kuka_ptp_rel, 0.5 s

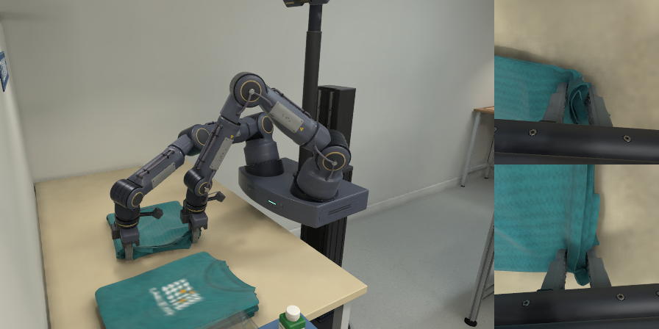R joints -16 94 6 20 -40 80 35, 661 -40 18, 1 -25 -97, 12 96 -25, 24. L joints -34 64 -21 97 32 27 -13, 451 -18 18, -1 -25 -97, 12 96 -25, 24. Torso joints 559. Base. Camera 899 935 625, -54 -78 -32, -82 57 1

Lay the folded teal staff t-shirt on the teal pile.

R: PTP_REL {A1 0.22, A2 -0.66, A3 -0.24, A4 1.14, A5 -0.12, A6 -0.38, A7 0.23}
R: GRIP(6.9)
L: PTP_REL {A1 0.02, A2 0.12, A3 0.43, A4 -0.25, A5 0.21, A6 -0.02, A7 0.15}
L: GRIP(6.8)
